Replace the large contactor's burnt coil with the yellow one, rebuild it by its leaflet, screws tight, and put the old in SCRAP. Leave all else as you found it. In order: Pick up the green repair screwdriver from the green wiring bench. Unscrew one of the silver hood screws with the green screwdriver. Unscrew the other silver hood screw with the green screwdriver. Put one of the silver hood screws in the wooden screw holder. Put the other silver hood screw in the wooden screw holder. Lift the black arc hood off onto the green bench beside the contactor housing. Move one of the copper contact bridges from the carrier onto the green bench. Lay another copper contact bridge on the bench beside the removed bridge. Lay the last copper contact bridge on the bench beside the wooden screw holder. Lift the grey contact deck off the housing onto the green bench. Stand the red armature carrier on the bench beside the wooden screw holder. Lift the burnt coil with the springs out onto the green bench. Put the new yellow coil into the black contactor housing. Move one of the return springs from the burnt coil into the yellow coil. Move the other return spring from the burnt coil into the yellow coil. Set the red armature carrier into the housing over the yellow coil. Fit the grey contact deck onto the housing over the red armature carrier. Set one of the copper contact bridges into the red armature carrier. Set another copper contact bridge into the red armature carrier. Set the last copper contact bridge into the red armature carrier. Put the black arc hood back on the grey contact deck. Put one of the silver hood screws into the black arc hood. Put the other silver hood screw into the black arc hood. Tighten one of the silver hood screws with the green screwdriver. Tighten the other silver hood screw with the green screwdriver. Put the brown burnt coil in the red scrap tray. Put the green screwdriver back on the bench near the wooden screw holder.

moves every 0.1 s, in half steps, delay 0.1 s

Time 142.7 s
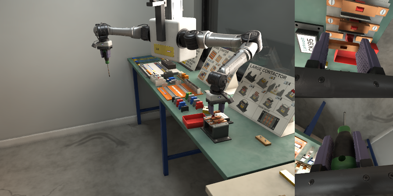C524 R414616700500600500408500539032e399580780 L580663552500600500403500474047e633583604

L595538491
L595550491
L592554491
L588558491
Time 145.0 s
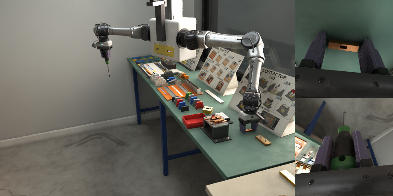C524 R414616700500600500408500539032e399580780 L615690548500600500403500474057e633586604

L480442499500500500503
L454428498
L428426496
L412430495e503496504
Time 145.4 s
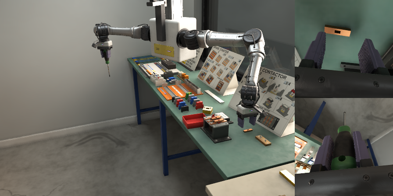C524 R414616700500600500408500539032e399580780 L607675548500600500403500474057e636582608

L406436494
L403442495
L402450494
L402458494
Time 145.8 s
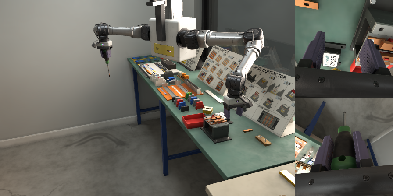C524 R414616700500600500408500539032e399580780 L589664547500600500403500474060e633582605

L415474494
L438494497
L466504500
L487504500
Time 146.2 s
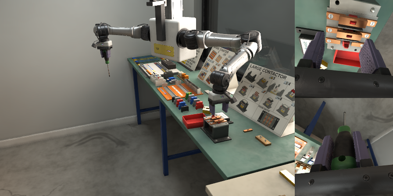C524 R414616700500600500408500539032e399580780 L573659547500600500403500474060e628585599

hold
hold
hold
L500518500
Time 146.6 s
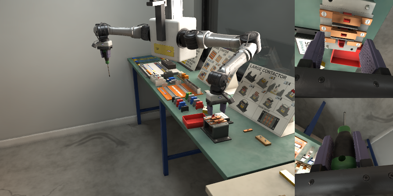C524 R414616700500600500408500539032e399580780 L572660547500600500403500474060e628585599

L501534498
L501538498
L500532500
L500520500
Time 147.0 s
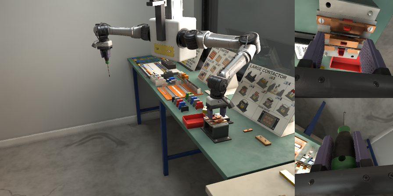C524 R414616700500600500408500539032e399580780 L572668547500600500403500474060e626586597

hold
hold
L500500500500500500460
L499500502500500500460
L499500502500500500460
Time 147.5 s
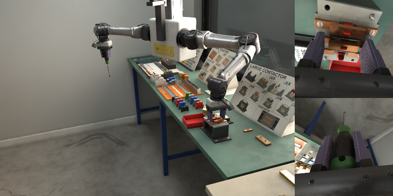C524 R414616700500600500408500539032e399580780 L572668547500600500403500474052e626586597

L502500501500500500460
L500500500500500500460
L500500500500500500490
L500500500500500500490
L500500500500500500490
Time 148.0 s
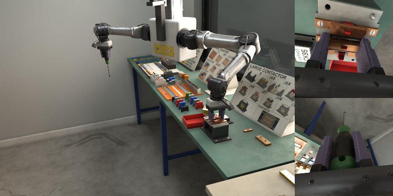C524 R414616700500600500408500539032e399580780 L572668547500600500403500474047e626586597

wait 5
L500480500
L505462498
L533462488
L565478479e526496527
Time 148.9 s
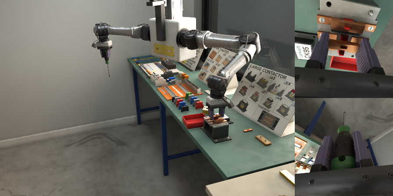C524 R414616700500600500408500539032e399580780 L575662546500600500403500474047e628584599

L584500476
L590522474
L588540474
L579554473
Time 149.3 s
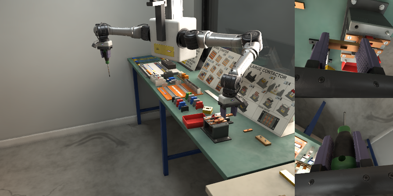C524 R414616700500600500408500539032e399580780 L593666540500600500403500474047e632584603

L567568479
L554578483
L537580490
L521572495
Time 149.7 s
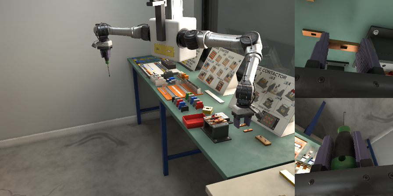C524 R414616700500600500408500539032e399580780 L604680536500600500403500474047e627587598

L508556497
L503538499
L500518500
hold
